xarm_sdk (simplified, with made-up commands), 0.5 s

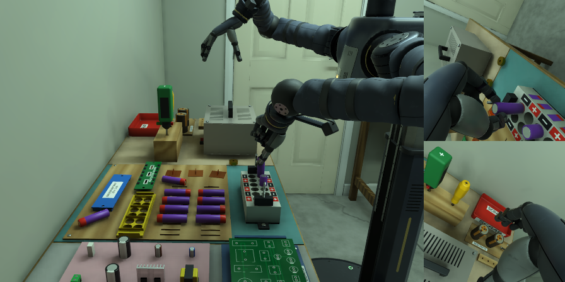R 484 -156 287, 0 0 -100, 100 0 0, 96, tips 15 -12 123, 21 106 124, 4 106 125, -13 107 122, -28 104 102. L 366 237 93, 36 -12 -92, 22 98 -4, 6, tips 16 -31 124, 16 -60 125, 6 -44 66, -10 -42 58, -22 -41 53. Base. Camera 443 1026 430, 6 -93 -35, -100 -6 1
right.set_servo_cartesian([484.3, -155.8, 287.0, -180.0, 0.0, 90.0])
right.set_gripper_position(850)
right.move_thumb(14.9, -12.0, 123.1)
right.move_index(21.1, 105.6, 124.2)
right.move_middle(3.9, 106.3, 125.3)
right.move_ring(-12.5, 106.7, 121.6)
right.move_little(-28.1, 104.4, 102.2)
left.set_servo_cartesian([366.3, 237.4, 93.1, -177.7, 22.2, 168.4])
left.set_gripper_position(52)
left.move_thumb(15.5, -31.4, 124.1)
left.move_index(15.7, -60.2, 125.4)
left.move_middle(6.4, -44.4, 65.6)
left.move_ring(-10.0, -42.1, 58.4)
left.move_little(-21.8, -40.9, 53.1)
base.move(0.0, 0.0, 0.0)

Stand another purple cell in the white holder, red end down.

right.set_servo_cartesian([484.6, -155.6, 286.9, -180.0, 0.0, 90.0])
left.set_servo_cartesian([364.4, 236.0, 80.3, -178.9, 22.9, 168.0])
left.set_gripper_position(0)
left.move_thumb(16.0, -38.2, 122.3)
left.move_index(16.5, -54.1, 123.5)
left.move_middle(6.3, -44.4, 65.4)
left.move_ring(-9.9, -41.5, 58.9)
left.move_little(-21.4, -41.0, 53.0)
